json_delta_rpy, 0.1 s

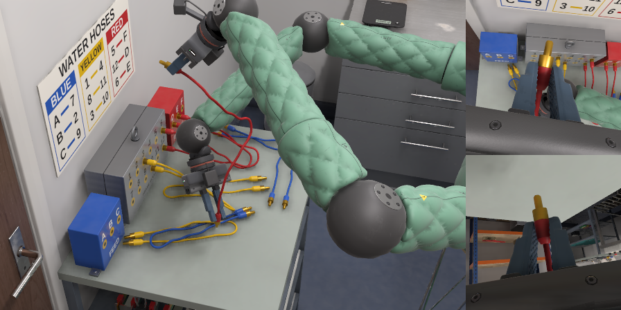R 767 173 100, -41 54 -74, -78 -62 -2, 15. L 857 156 513, 65 -14 -75, -21 -98 0, 14. Base. Camera 501 1300 1238, 15 -76 -63, -98 -20 1

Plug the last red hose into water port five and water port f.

{"right": {"position": {"x": 5.3, "y": -24.1, "z": 12.7}, "rotation": {"roll": -3.1, "pitch": -2.7, "yaw": 2.6}, "grip": 0.00}, "left": {"position": {"x": -1.1, "y": -2.8, "z": -5.6}, "grip": 0.00}}
